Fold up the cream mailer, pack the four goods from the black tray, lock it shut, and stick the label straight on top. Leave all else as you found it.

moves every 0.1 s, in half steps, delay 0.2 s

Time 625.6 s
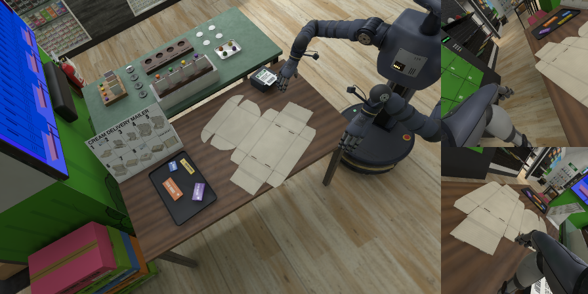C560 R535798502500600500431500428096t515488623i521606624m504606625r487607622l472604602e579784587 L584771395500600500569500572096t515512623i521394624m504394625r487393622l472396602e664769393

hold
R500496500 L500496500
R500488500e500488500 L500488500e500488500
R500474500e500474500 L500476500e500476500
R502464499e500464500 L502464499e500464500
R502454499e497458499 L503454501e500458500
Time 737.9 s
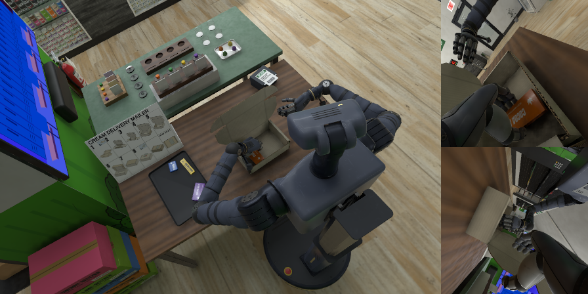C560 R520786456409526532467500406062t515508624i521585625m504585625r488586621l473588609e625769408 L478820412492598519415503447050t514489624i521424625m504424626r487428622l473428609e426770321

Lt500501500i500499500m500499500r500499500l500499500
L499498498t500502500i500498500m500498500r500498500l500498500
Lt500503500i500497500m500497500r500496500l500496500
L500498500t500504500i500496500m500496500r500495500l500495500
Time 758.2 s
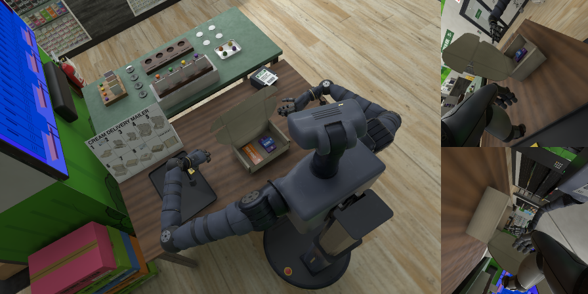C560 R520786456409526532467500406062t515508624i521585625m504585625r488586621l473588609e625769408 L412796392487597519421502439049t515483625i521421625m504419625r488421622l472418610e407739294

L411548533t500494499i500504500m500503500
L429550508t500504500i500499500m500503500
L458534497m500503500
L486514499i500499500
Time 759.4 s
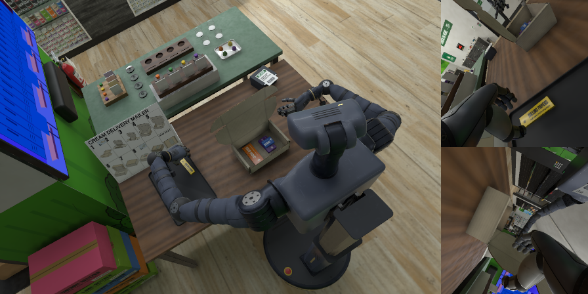C560 R520786456409526532467499406062t515508624i521585625m504585625r488586621l473588609e625769408 L384809405487598516423500437050t515489626i520415627m505435619r488429620l473425609e410747320

Lt500510497i497490497m501502481r501509466l502516462
Lm501500492
Ll500498493
Lt500501500r500500498l500499497
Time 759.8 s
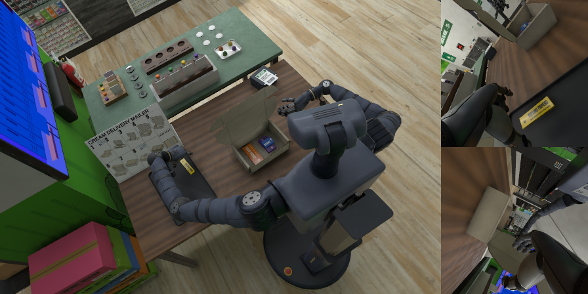C560 R520786456409526532467499406062t515508624i521585625m504585625r488586621l473588609e625769408 L384809405487598516423500437071t515511623i515395624m506455577r490461568l478462564e410747320

Lr500499499l500499497
hold
Ll501500499
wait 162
L501506497t500490501i500512502
L502516495500498500500t500486502i500516502
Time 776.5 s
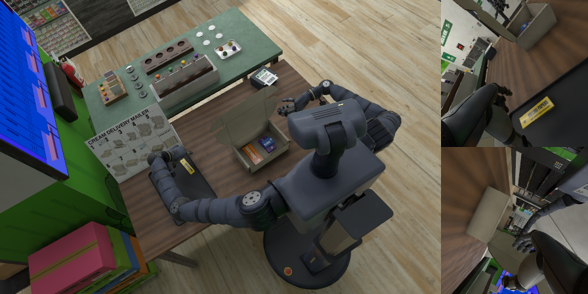C560 R521786456409526532467499406062t515508624i521585625m504585625r488586621l473588609e625769408 L384809405487598516423500437072t515512623i515394623m507456575r490460567l479461560e410747320

L500524496t500486499i500516495
L499530498t500488493i500513488
L500534500t500488485i501512483
L500534500t501490485i502510489
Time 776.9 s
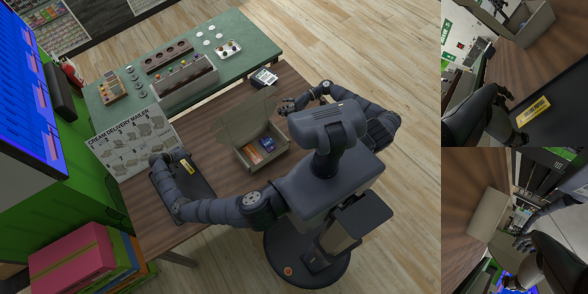C560 R521786456409526532467499406062t515508624i521585625m504585625r488586621l473588609e625769408 L384813404487598516423500436047t515497624i515414622m507456575r490460567l479461560e411749319

L499534498t501490490i501503495
L500534500t500495495i500502499
L500530500t500497498i500502499
L500524500i500501499
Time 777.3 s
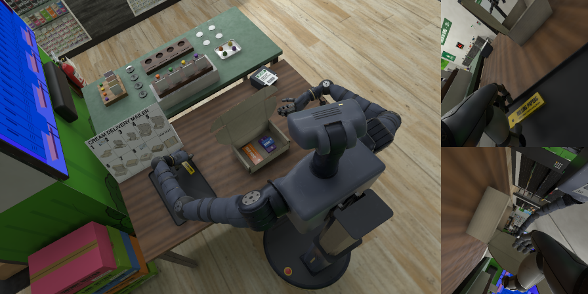C560 R521786456409526532467499406062t515508624i521585625m504585625r488586621l473588609e625769408 L384822404487598516423500436027t516482607i516424608m507456575r490460567l479461560e413753323

L499520498t500497499i500503499m500500498r500500498l500500499
L496514497t500499500i500501500m500500499r500500499l500500499
L498510496t500498500i500503500m500500499r500500499l500500499
Lt501496499i501505499m500500497r500500497l500500497
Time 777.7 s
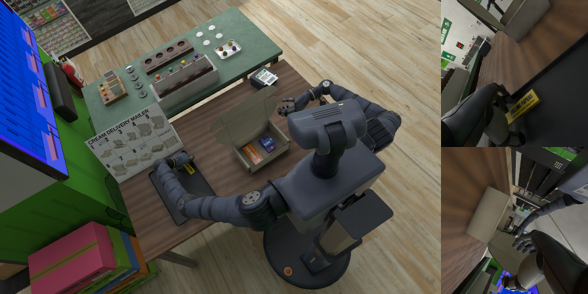C560 R521786456409526532467499406062t515508624i521585625m504585625r488586621l473588609e625769408 L384825404487598516423500436023t516480606i517427606m507456574r490460566l479461559e415754325

Lt501495499i501506499l501500497
Lt500499501i500502502m500500502r500500502l500500502
Lt500498501i500503502r500500503
Lt500498501i500503502
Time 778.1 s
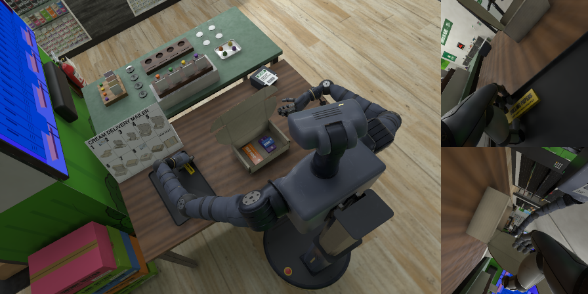C560 R521786456409526532467499406062t515508624i521585625m504585625r488586621l473588609e625769408 L384826404487598517423501436018t517476605i517430606m507456571r490460563l479461556e415754325

Lt501497500i501504501
Lt501497500i501505500
Lt501497500i501505500
Li500505500
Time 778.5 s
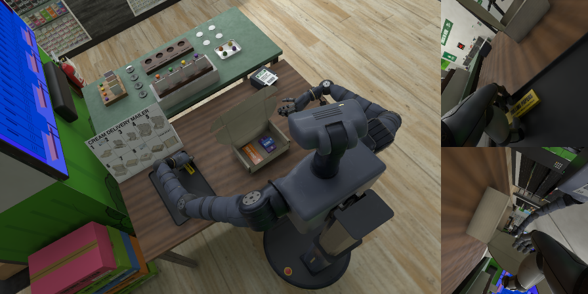C560 R521786456409526532467499406062t515508624i521585625m504585625r488586621l473588609e625769408 L384825405487598517423501436015t517473607i517431608m507456574r490460566l478461560e415754325

Lt500498500i501505500
Lt499503499i500501499
Lt500500499i501503498m500500499l501500499
Lt500498499i501504498m500500497r500500497l501500497
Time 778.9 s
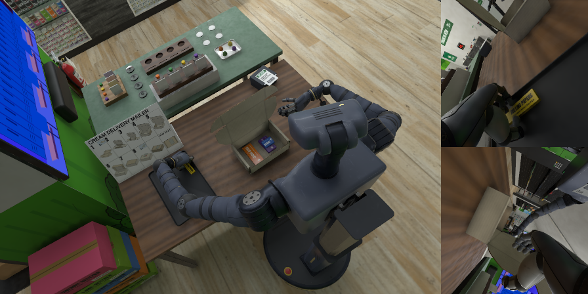C560 R521786456409526532467499406062t515508624i521585625m504585625r488586621l473588609e625769408 L384825405487598517423501436012t518472607i517433609m507456574r490460566l478461560e415754325

Lt501496499i501505499
Lm500500497r500500497l501500497
L502502499t501495498i501506498m500500497r500500497l501500498
L502496499t500494498m500500497l500500498
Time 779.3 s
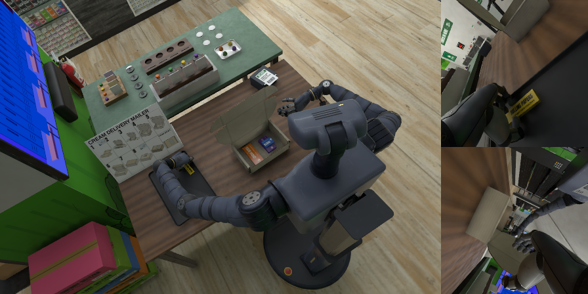C560 R521786456409526532467499406062t515508624i521585625m504585625r488586621l473588609e625769408 L384826404487598517423501436013t517473606i517434607m507456572r490460563l479461557e415754325

L500488500m500500497r500500497l500500498
L500480500t500496499i501504499m500500497l500500498
L500472500t500498499i500502500m500500497r500499498l500499498
L500468500
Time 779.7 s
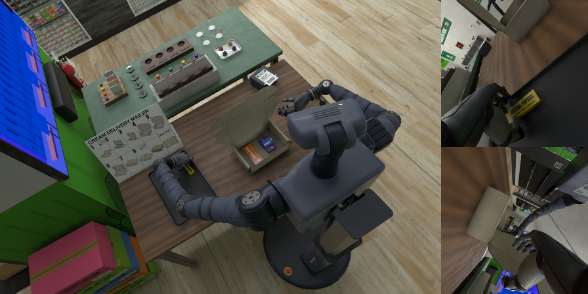C560 R520786456409526532467499406062t515508624i521585625m504585625r488586621l473588609e625769408 L384824404487598516423500436013t517473607i518434607m507456568r490460560l479461554e414754324

L500480500i500502499r500498500l500499500
Lt500497499i501504499m500500501
hold
L500500500
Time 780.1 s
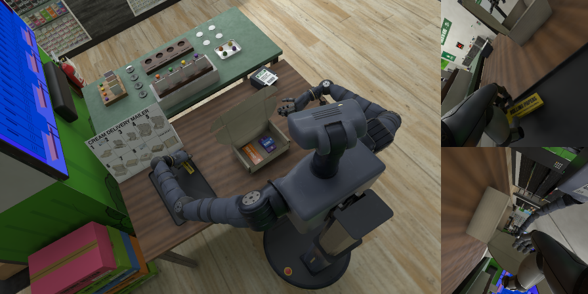C560 R521786456409526532467499406062t515508624i521585625m504585625r488586621l473588609e625769408 L384819404487598516423500436013t517473606i517434608m507456566r490459559l478459553e413752322

L502494499
L514476497e488486477
L529452494
L547428486
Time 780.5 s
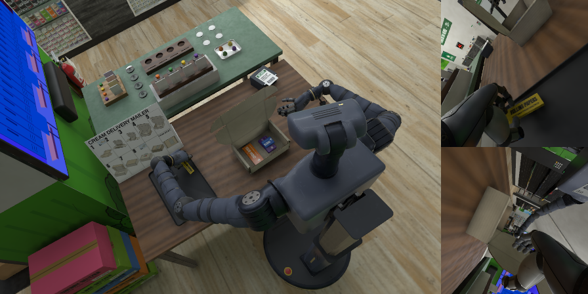C560 R521786456409526532467499406062t515508624i521585625m504585625r488586621l473588609e625769408 L384818404487598516423500436013t517473607i518434608m507456566r490458559l478459553e413752321

L561418479
L577428466500502500500i500504498
L587446454499504498500t500496499
L593462444499506498500t500495498i500505497m500499499r500499499l500500499
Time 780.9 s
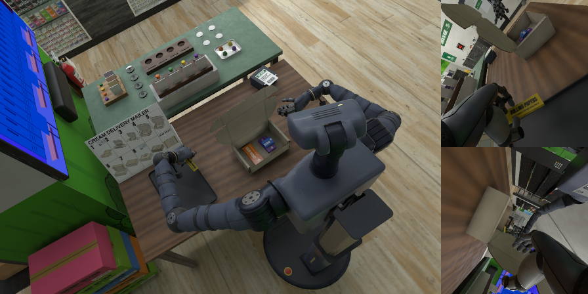C560 R521786456409526532467499406062t515508624i521585625m504585625r488586621l473588609e625769408 L396803401486598516423499436013t517473607i518434608m507456566r490458559l478459553e408746309

L594470439m500499498r499499498l500499498
L593472437501504497500t500494497i501506497m500499497r499499498
L596474442501506497500t500493497i501507497r500499498e501456443
L601480465499506498500
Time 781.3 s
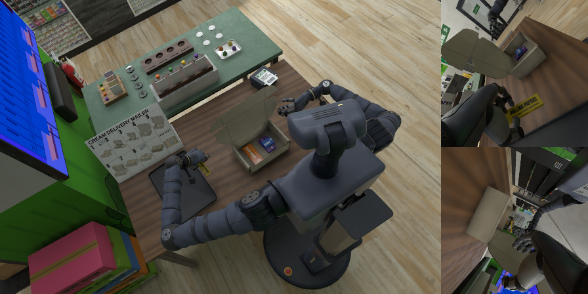C560 R520786456409526532467499406062t515508624i521585625m504585625r488586621l473588609e625769408 L416794388486598516421499438013t517473607i517434608m507455565r490457558l478459552e407739292

L605486494499506498500m500500499
L600496531499506498500t500494498i501506498
L593502560t500496498i501504498
L590506572500504500500t500497499i501503499m500501502r500501501l501500501
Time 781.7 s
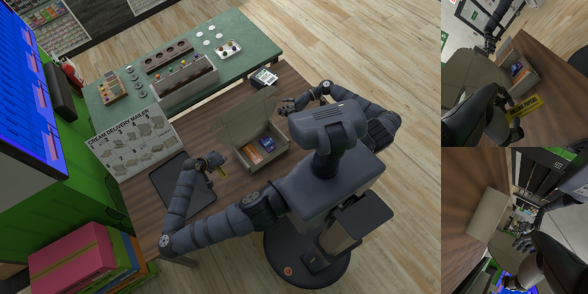C560 R521786456409526532467500406062t515508624i521585625m504585625r488586621l473588609e625769408 L439790383488598517419500442013t517473607i517434608m507455563r490457557l478458551e407734286

L591506574502504499500m500501503r500501502l501501501
L591506574502504499500i500504499l501501502
L588508573500504500500t500496498i500504498
L585516571500504500500t500495498i500505498r500500499l500499500
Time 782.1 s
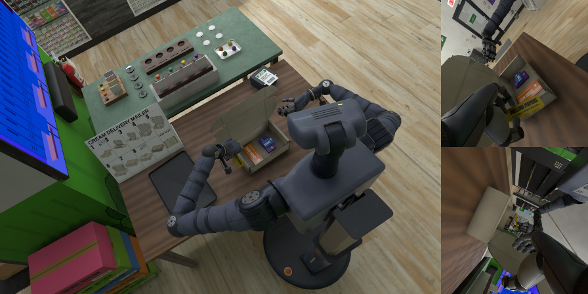C560 R520786456409526532467499406062t515508624i521585625m504585625r488586621l473588609e625769408 L461792401489598517417500445013t517473607i518434608m507456565r490458558l479459553e410750311

L578530563t500494498i501506498m500499498l500499499e538534584
L548544540502502499500i501506497r499499498l500499498
L516552514t500493497i501507497
L500536500m500500499
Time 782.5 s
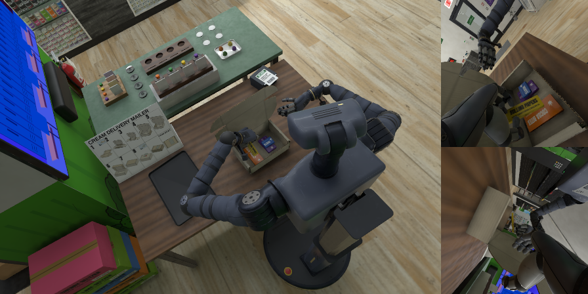C560 R521786456409526532467499406062t515508624i521585625m504585625r488586621l473588609e625769408 L476797414489598517416500446013t517473607i517434608m507455564r490458558l479458552e417756327

Lt500495498i501505498r500500499
Lt500497499i501503499m500500501r500501500
Lm500501502r500501501l500501501
Lr500501502l500501502
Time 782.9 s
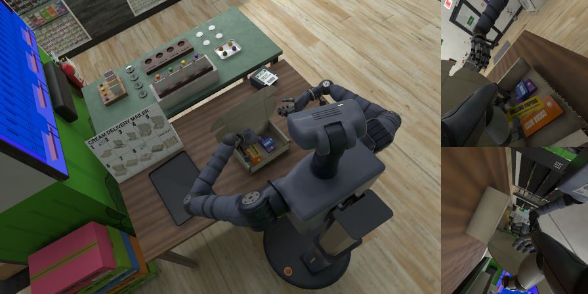C560 R520786456409526532467500406062t515508624i521585625m504585625r488586621l473588609e625769408 L477803414489598517415500447013t517473607i517434608m507455563r490457556l478458551e419759328

Lm500501502
L497500499
hold
hold
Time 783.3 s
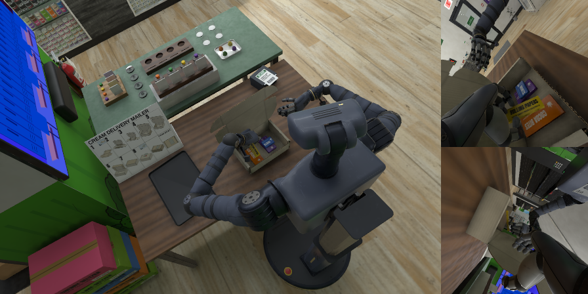C560 R521786456409526532467499406062t515508624i521585625m504585625r488586621l473588609e625769408 L477803414489598517415500447013t517473607i518434608m507456566r490458558l478459553e419759328

hold
L500516500
L498534501
L497550504
L497556504501500502500
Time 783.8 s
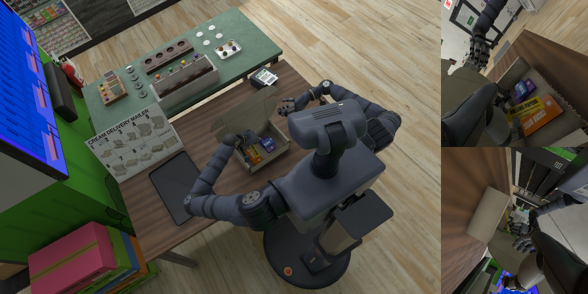C560 R521786456409526532467499406062t515508624i521585625m504585625r488586621l473588609e625769408 L477807414489598517415500447013t517473607i518434608m507456566r490458558l478459553e420761327

L497550504
L499540503
L498534501
L498530501
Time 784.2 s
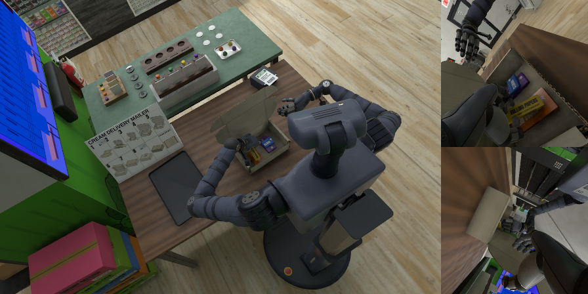C560 R521786456409526532467499406062t515508624i521585625m504585625r488586621l473588609e625769408 L476816415489598517415500447013t517473607i518434608m507456566r490458558l478459553e422764327

L499524503
L500520500r500500501l501500501
Lt500499500i500501500r500500501l500500501
L499504498t500501500i500499500r500500499l500500499
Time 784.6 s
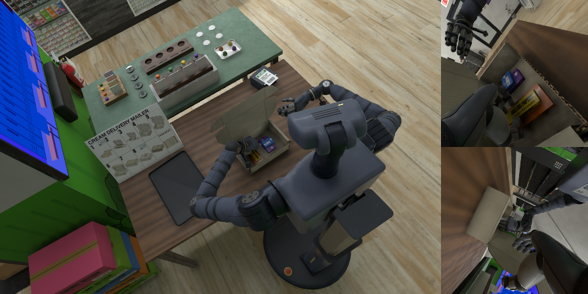C560 R521786456409526532467499406062t515508624i521585625m504585625r488586621l473588609e625769408 L476822416489598518415500447013t517473607i518434608m507456566r490458558l478459553e423766327

Lt500503500i500498500r500500499l500500499
Lt500504500i500496500
Lt500505500i500496500
Lt500507501i499493500m500500504r500500502l501501502
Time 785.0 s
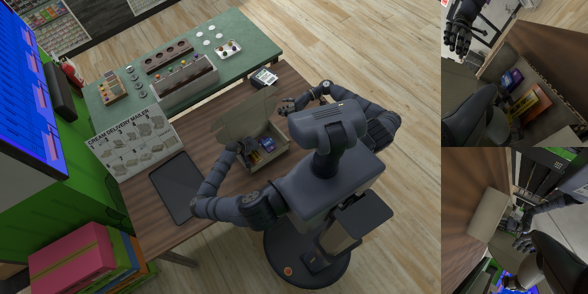C560 R521786456409526532467499406062t515508624i521585625m504585625r488586621l473588609e625769408 L476823416489598518415500447015t517475607i518432608m507456566r490458558l478459553e424766327

Lt499505500m500500506r500500504l501502503
Li499496500m500500506l501502503
Lr500500503l501501503
L502482499m500500502
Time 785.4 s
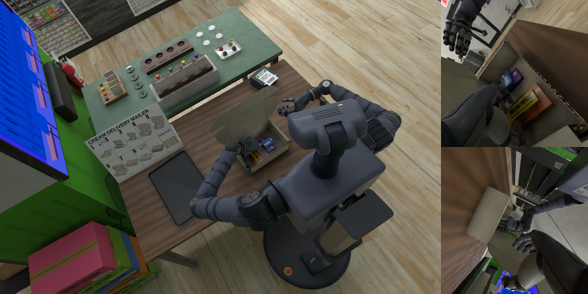C560 R521786456409526532467499406062t515508624i521585625m504585625r488586621l473588609e625769408 L476823416489598518415500447026t516482607i517425608m507457572r490458562l479461556e424766327

L503454496r500500502l500500502
L502420495r500500502
L501390493l500500501
L486386487515508503500t500502500i499498499r500501501l500499501
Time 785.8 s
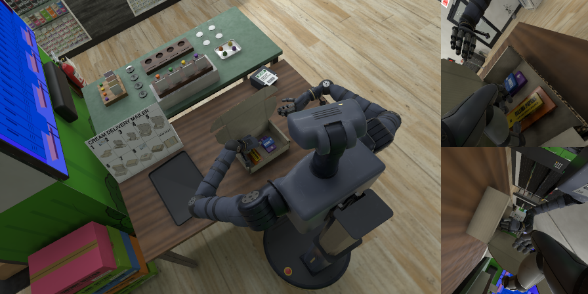C560 R521786456409526532467499406062t515508624i521585625m504585625r488586621l473588609e625769408 L476816415489598518415500447027t516482607i517424608m507457574r490459564l479462558e422765327

L461406478536522508500r500501501
L439436471551532511500t500504502i499496502
L431468468557536510500
L433486472557534510500t499504505i499496505e473450397
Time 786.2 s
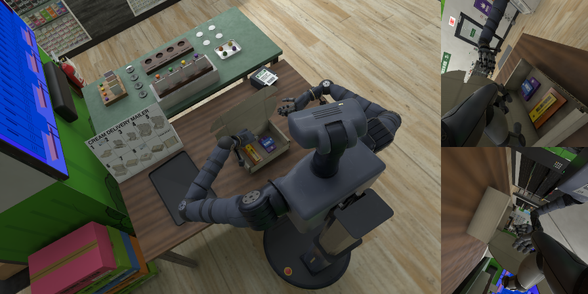C560 R521786456409526532467499406062t515508624i521585625m504585625r488586621l473588609e625769408 L471794412488592537410505457029t516483607i516422607m507457574r490459565l478461559e415756321

L441494479550528510500
L449496484541522510500
L451496488539522509500t500503504i500498504e517518441
L450494486540524508500e533548442
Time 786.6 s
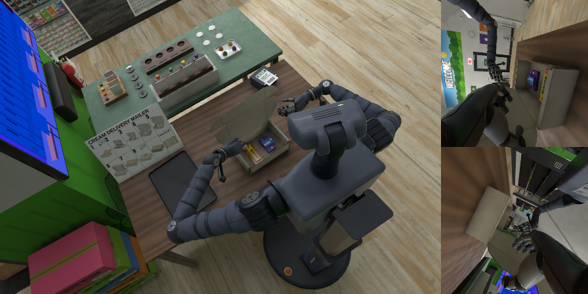C560 R520786456409526532467499406062t515508624i521585625m504585625r488586621l473588609e625769408 L457789408494570572402510482036t515488612i515418613m507457574r490459566l478461559e409747300

L449496484543524509500e544562450
L449496484543524509500t500501502i500499503e542556464
L451494485540522508500i500499502e537550480
L460496489535518506500e535550493
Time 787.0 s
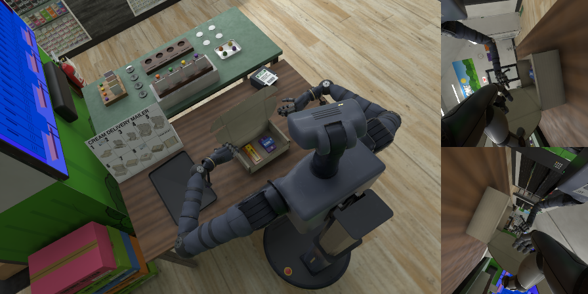C560 R521786456409526532467499406062t515508624i521585625m504585625r488586621l473588609e625769408 L447787405504544589400506502040t515491615i515416616m507457574r490459566l478461559e415754288

L479500495521510505500t500501501e523534501
L495500498e508512503
hold
hold
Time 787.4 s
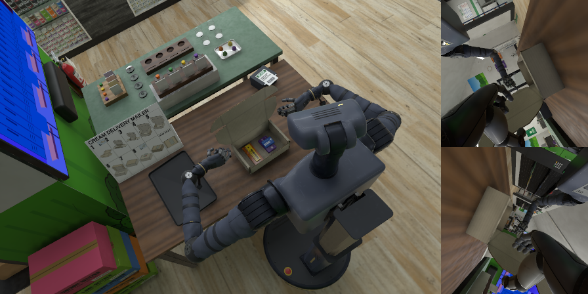C560 R520786456409526532467499406062t515508624i521585625m504585625r488586621l473588609e625769408 L440786403513526596401500513041t515492617i515415618m507457574r490459566l478461559e422764285

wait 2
L501500502
L501502502
hold
L500500500500502500500
hold
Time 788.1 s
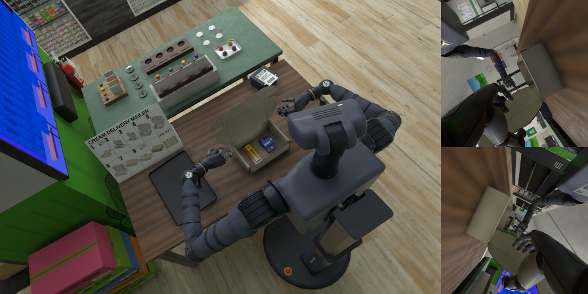C560 R521786456409526532467499406062t515508624i521585625m504585625r488586621l473588609e625769408 L440786403513526596401500513042t515492617i515415618m507457574r490459566l478461559e422764285

hold
Li500498501m500500501
Lt500505504i501493505m499499514r500501505l501501501
Lt502512506i504486506m498486535r499498529l502503516
Lt499516505i505485504m498455546r497470552l499488540
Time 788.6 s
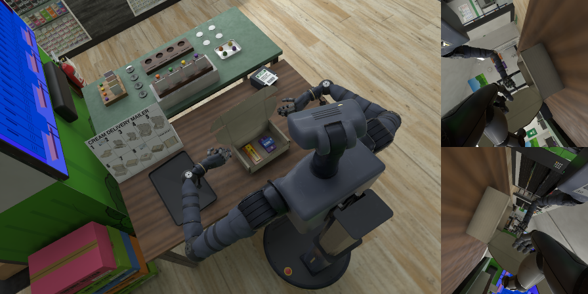C560 R521786456409526532467499406062t515508624i521585625m504585625r488586621l473588609e625769408 L440786403513526596401500514042t515492617i515414618m507457574r490459566l478461559e422764285

Lt498513502i505489501m499447534r498438547l493455545
Lt500508500m500458514r499440523l491436524
Lt500503499m500477501r500464502
Lm500489499r500487498l499478494
